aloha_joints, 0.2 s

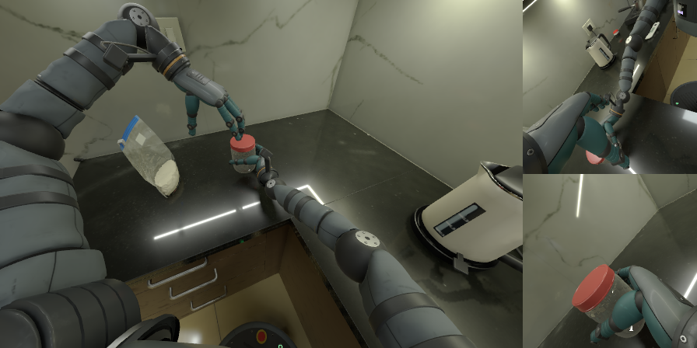R joints 67 -18 -95 36 -42 -16 -156, 574 292 902, 15 97 -19, 99 -16 0, 96, tips 15 -13 123, 21 106 124, 4 106 126, -12 107 122, -28 104 102. L joints 118 63 -93 75 131 -94 -56, 429 277 1075, 0 -2 -100, -22 98 -2, 96, tips 16 13 123, 21 -106 124, 4 -106 125, -13 -107 122, -28 -105 102. Torso joints 660. Camera 131 34 1304, 65 27 -71, 38 -93 0
[2.055, 1.095, -1.629, 1.305, 2.281, -1.649, -0.973, 1.00, 0.016, 0.013, 0.123, 0.021, -0.106, 0.124, 0.004, -0.106, 0.125, -0.013, -0.107, 0.122, -0.028, -0.105, 0.102, 1.174, -0.319, -1.666, 0.631, -0.740, -0.276, -2.723, 1.00, 0.015, -0.013, 0.123, 0.021, 0.106, 0.124, 0.004, 0.106, 0.126, -0.012, 0.107, 0.122, -0.028, 0.104, 0.102, 0.660]

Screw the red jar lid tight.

[2.055, 1.094, -1.629, 1.305, 2.281, -1.649, -0.972, 1.00, 0.015, 0.012, 0.123, 0.021, -0.106, 0.124, 0.004, -0.106, 0.125, -0.013, -0.107, 0.122, -0.028, -0.104, 0.102, 1.205, -0.240, -1.709, 0.767, -0.622, -0.329, -2.792, 1.00, 0.015, -0.013, 0.123, 0.021, 0.106, 0.124, 0.004, 0.106, 0.126, -0.012, 0.107, 0.122, -0.028, 0.104, 0.103, 0.660]
